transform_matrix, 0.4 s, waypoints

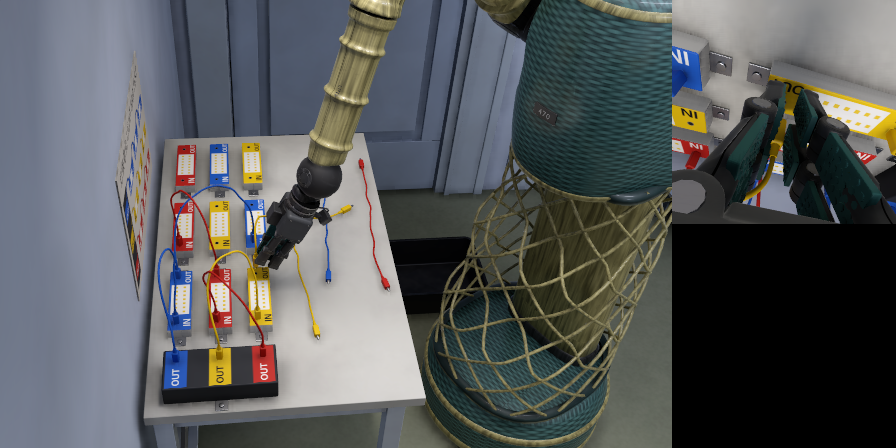R 785 -161 74, 37 -21 -90, 50 87 1, 11. Camera 1385 810 1219, -46 -58 -68, -81 59 4
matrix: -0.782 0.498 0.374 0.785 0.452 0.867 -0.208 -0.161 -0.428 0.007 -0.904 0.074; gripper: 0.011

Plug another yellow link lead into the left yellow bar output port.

matrix: -0.779 0.505 0.373 0.785 0.459 0.863 -0.211 -0.160 -0.428 0.007 -0.904 0.065; gripper: 0.000
